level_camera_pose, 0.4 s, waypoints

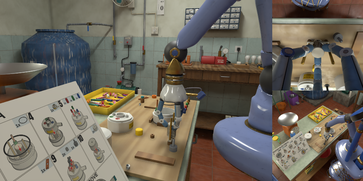R 131 291 672, 1 100 1, -76 1 -65, 24, tips 0 -19 146, 18 10 146, -17 10 146. Base. Camera 371, 0 25 97, 100 -1 0
R533573418501600501424501435024t500500500i500500500m500500500 B500500500

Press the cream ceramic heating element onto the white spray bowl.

R533572418501600501424501435009t500517491i477488486m523486485
